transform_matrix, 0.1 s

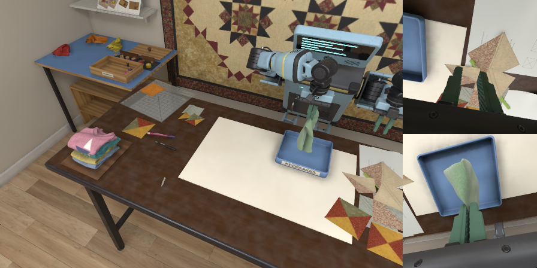R 480 14 226, 0 2 -100, 4 -100 -2, 3. L 395 280 193, 13 0 -99, 0 100 0, 24. Base. Camera 1424 19 900, -65 -35 -68, -47 88 -1
right matrix: 0.999 0.039 -0.002 0.480 0.039 -0.999 0.023 0.014 -0.001 -0.023 -1.000 0.226; gripper: 0.003
left matrix: -0.991 -0.005 0.132 0.395 -0.005 1.000 0.000 0.280 -0.132 -0.001 -0.991 0.193; gripper: 0.024
base: 0.000 0.000 0.000

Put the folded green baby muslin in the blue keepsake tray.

right matrix: 0.999 0.038 -0.002 0.481 0.038 -0.999 0.024 0.012 -0.001 -0.024 -1.000 0.225; gripper: 0.000
left matrix: -0.991 -0.005 0.131 0.396 -0.005 1.000 0.001 0.278 -0.131 0.000 -0.991 0.193
base: -0.003 0.016 0.000
